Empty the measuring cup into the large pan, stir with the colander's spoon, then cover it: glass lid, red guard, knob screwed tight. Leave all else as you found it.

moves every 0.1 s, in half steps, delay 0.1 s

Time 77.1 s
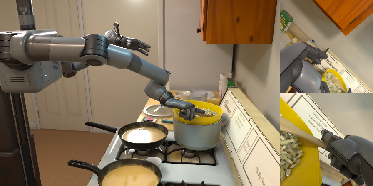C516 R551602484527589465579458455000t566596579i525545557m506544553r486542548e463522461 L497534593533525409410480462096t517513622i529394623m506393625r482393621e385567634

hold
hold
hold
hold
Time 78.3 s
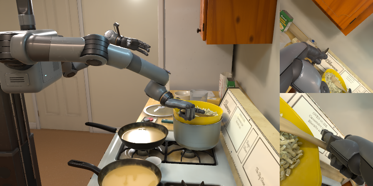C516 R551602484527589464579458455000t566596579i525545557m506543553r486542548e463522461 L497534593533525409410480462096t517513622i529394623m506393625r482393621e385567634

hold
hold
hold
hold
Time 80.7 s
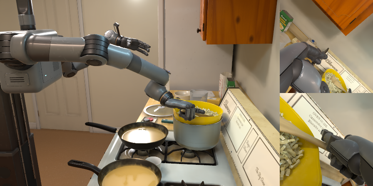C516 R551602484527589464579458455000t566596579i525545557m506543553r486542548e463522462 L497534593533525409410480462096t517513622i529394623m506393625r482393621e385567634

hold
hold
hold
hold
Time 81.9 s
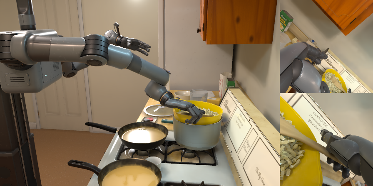C516 R551603484527589464579458455000t566595579i526567600m506567605r486559599e463522462 L497534593533525409410480462096t517513622i529394623m506393625r482393621e385567634

Ri501509502m500510502r499511503
Rr499507501
hold
hold
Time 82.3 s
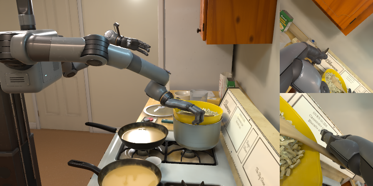C516 R551603484527589464579458455000t566595579i527580604m506584610r484577605e463522462 L497534593533525409410480462096t517513622i529394623m506393625r482393621e385567634

hold
hold
hold
R500496500
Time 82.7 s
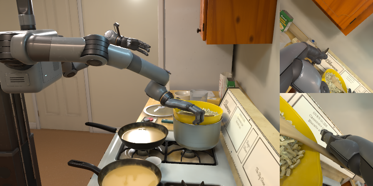C516 R551603484527589464579458455000t566595579i527581604m506585610r484579605e463522462 L497534593533525409410480462096t517513622i529394623m506393625r482393621e385567634

R503492500
R504486499
R507480499
R509476498
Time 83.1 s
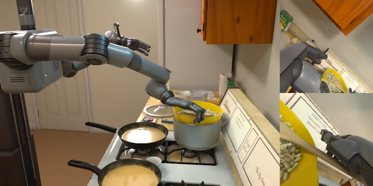C516 R552600484527589464579458455000t566595579i527581604m506585610r484579605e463521462 L497534593533525409410480462096t517513622i529394623m506393625r482393621e385567634

R510472496502500499500
R511472498
R511472498
R510470496
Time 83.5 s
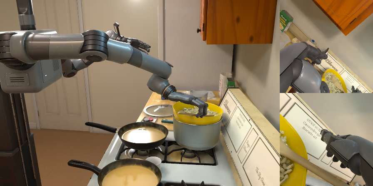C516 R554594484527589464579458455000t566595579i527581604m506585610r484579605e463518461 L497534593533525409410480462096t517513622i529394623m506393625r482393621e385567634

R509466498
R507460499
R505452496
R496448490503500500500
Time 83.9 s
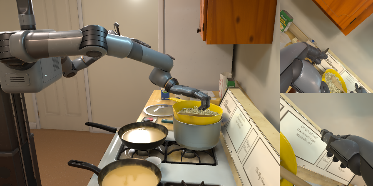C516 R556586483528589464579458455000t566595579i527581604m506585610r484579605e463514460 L497534594533525409410480462096t517513622i529394623m506393625r482393621e385567634

R486446478
R470448460502502499500
R456452440502504499500
R442460421503504500500e462452411
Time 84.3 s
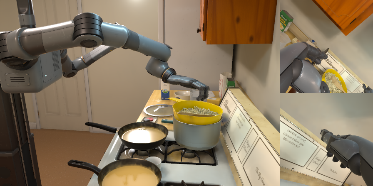C516 R552574477528590466578458454000t566595579i527581604m506585610r484579605e460505452 L497534594533524409410480462096t517513622i529394623m506393625r482393621e385567634

R431466409503504500500e452458402
R429470403503506497500
R428474401503506497500
R426480403504506499500
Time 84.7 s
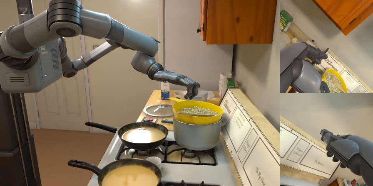C516 R537567457529590467576457451000t566595579i527581604m506585610r484579605e450495431 L497534593533525409410480462096t517513622i529394623m506393625r482393621e385567634

R426486403504506499500
R426488403504506499500
R425488401504504499500
R425488401504504499500
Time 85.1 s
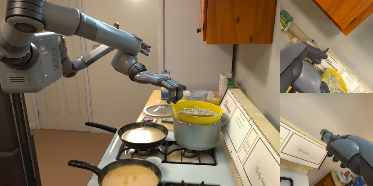C516 R521563436530590469573457447000t566595579i527581604m506585610r484579605e431491412 L497534594533524409410480462096t517513622i529394623m506393625r482393621e385567634

R426490403506506498500
R427488404505506496500
R429488406503506497500
R435488416504506499500
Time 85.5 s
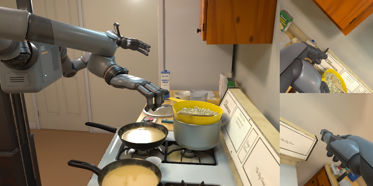C516 R504561414531590471570457443000t566595579i527581604m506585610r484579605e405494399 L497534593533525409410480462096t517513622i529394623m506393625r482393621e385567634

R446490428504504499500
R463492448502502499500
R477496467502502499500
R490500485
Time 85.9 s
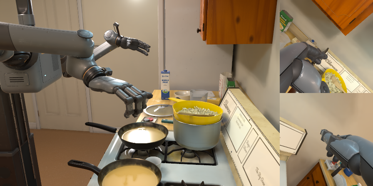C516 R493559400532591472568458440000t566595579i527581604m506585610r484579605e382500396 L496533593533525409410481462096t517513622i529394623m506393625r482393621e385567634

hold
hold
hold
hold
